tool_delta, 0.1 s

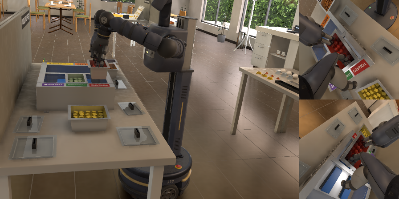R -254 380 1642, -26 92 29, 22 35 -91, 59, tips 15 10 124, 24 84 125, 6 83 125, -10 40 66, -21 39 60. L -205 373 1448, -4 85 -53, 26 -51 -82, 60, tips 15 -9 124, 24 -84 125, 6 -84 125, -9 -40 66, -21 -39 59. Base. Camera 576, 3 34 94, 100 -9 0

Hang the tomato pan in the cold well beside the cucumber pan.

R498494506503500499485t500500500i499479497m500486498l500500500 L501507508498501498485t500501500i499517498m500513498r500500500l500500500 B500500500
